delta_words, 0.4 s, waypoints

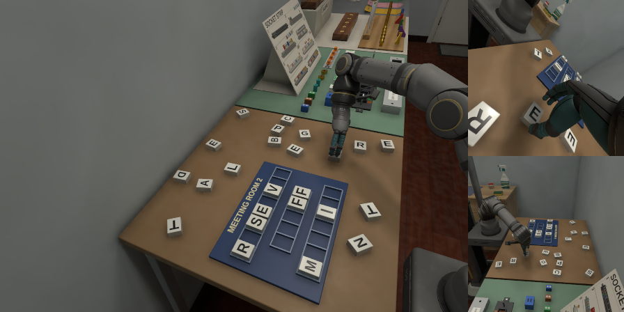R 261 514 621, 0 100 0, -40 0 -92, 50, tips 12 8 104, 18 70 105, 3 71 105. Base. Camera 556, -4 65 76, 100 6 0

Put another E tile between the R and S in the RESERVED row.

R down 14 open 1t500500500i500500500m500500500 B500500500
